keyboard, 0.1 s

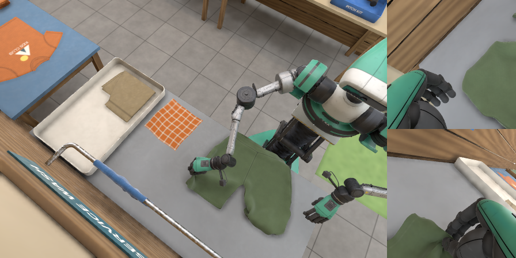R 73 1151 259, -24 97 -9, -97 -23 9, 0, tips 18 44 122, 20 58 126, 5 56 125, -13 50 122, -27 52 110. L 614 1070 79, -4 100 -4, 72 6 69, 51, tips 15 -14 125, 21 -80 125, 4 -80 126, -13 -81 122, -28 -83 109. Base. Camera 1234, 5 91 41, 100 -6 0

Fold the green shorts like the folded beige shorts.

R> f3 k1 j2
